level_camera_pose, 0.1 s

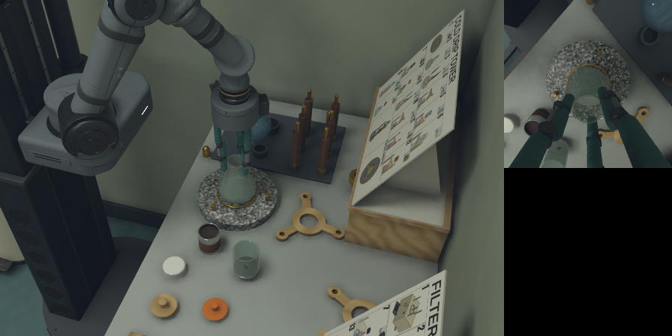R -35 961 956, 0 100 0, 30 0 95, 42. Camera 1852, 0 72 70, 100 0 0
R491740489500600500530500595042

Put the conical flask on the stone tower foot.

R491742489500600500530500595037
